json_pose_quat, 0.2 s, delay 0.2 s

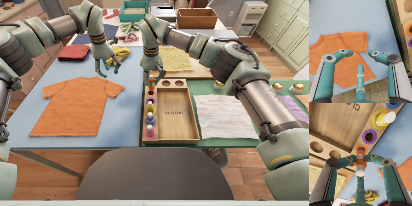R 577 15 120, 1 0 -100, 1 100 0, 24, tips 0 -19 146, 17 10 146, -18 11 146. L 625 223 140, 0 0 -100, -1 -100 0, 44, tips 0 30 147, 26 -15 147, -26 -15 147. Base. Head 0 52. Camera 103 2 555, 62 0 -79, 0 -100 0
{"right": {"position": [0.577, 0.015, 0.120], "rotation": [0.007, 0.003, 1.000, 0.002], "gripper": 0.024, "thumb": [0.000, -0.019, 0.146], "index": [0.017, 0.010, 0.146], "middle": [-0.018, 0.011, 0.146]}, "left": {"position": [0.625, 0.223, 0.140], "rotation": [0.001, 1.000, -0.006, 0.001], "gripper": 0.044, "thumb": [0.000, 0.030, 0.147], "index": [0.026, -0.015, 0.147], "middle": [-0.026, -0.015, 0.147]}, "base": [0.000, 0.000, 0.000], "head": [0.000, 0.900]}

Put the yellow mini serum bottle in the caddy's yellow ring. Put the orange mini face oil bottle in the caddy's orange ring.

{"right": {"position": [0.578, 0.020, 0.094], "rotation": [0.010, 0.000, 1.000, 0.001], "gripper": 0.010, "thumb": [0.000, -0.008, 0.141], "index": [0.002, 0.002, 0.138], "middle": [-0.002, 0.001, 0.137]}, "left": {"position": [0.625, 0.222, 0.140], "thumb": [0.000, 0.031, 0.147], "index": [0.027, -0.015, 0.147], "middle": [-0.027, -0.015, 0.147]}}
